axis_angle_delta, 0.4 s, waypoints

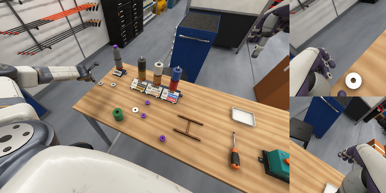R 610 -134 455, 0 0 -100, 100 0 0, 96, tips 15 -12 123, 21 106 124, 4 106 125, -13 107 122, -28 104 102. L 537 635 47, 28 -13 -95, -41 -91 1, 33, tips 15 -14 109, 15 -80 109, 6 -44 75, -10 -40 66, -21 -39 60. Base. Head 25 51. Camera 119 33 645, 57 27 -78, 43 -90 0

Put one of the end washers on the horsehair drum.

right position: 0.0 -0.1 0.0
left position: 2.7 -1.2 -4.9; rotation: 0.71 0.03 0.70 0.1; gripper: 3.2; thumb: 0.0 0.0 0.0; index: 0.0 0.0 0.0; middle: 0.0 0.0 0.0; ring: 0.0 0.0 0.0; little: 0.0 0.0 0.0
